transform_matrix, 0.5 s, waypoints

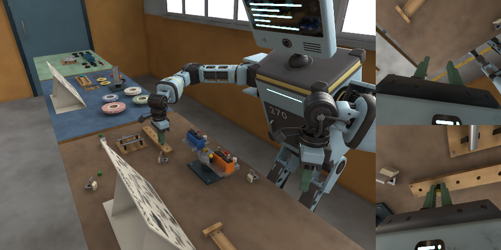R 535 -378 40, 0 -1 -100, -1 -100 1, 13. L 434 318 229, 1 0 -100, -77 -63 -1, 44. Base. Camera 977 637 701, -45 -76 -47, -85 52 -3
right matrix: 1.000 -0.013 -0.004 0.535 -0.013 -1.000 -0.007 -0.378 -0.004 0.007 -1.000 0.040; gripper: 0.013
left matrix: 0.633 -0.774 0.014 0.434 -0.774 -0.633 0.003 0.318 0.007 -0.013 -1.000 0.229; gripper: 0.044
base: 0.000 0.000 0.000

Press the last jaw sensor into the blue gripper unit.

right matrix: 1.000 -0.013 -0.004 0.532 -0.013 -1.000 -0.007 -0.370 -0.004 0.007 -1.000 0.073; gripper: 0.000
